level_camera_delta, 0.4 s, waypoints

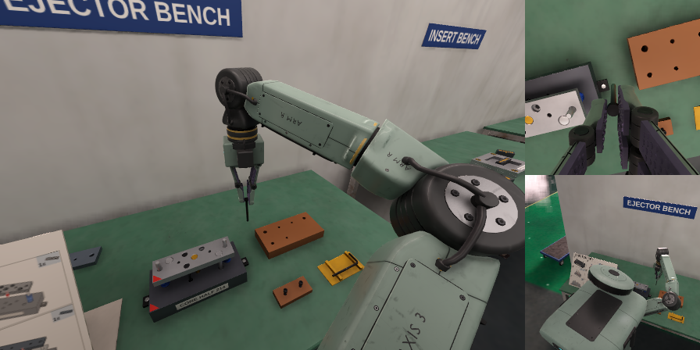R -42 287 407, 0 100 1, 98 0 18, 9. Base. Camera 496, 0 49 87, 100 0 0

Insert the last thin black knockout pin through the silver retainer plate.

R396509432499500501498 B500500500
